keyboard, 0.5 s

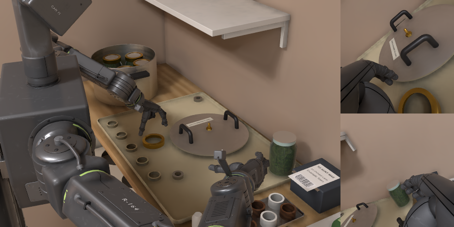R 130 609 863, -32 34 88, 94 1 34, 81, tips 12 -20 98, 17 98 99, 3 99 100, -11 99 97, -24 96 79. L -81 769 1292, 0 100 0, -78 0 -63, 81, tips 13 10 103, 20 -88 104, 5 -88 105, -8 -34 55, -18 -33 50. Base. Camera 832, -2 49 87, 100 3 0

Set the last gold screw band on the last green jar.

L> d1 f16 w1 j1
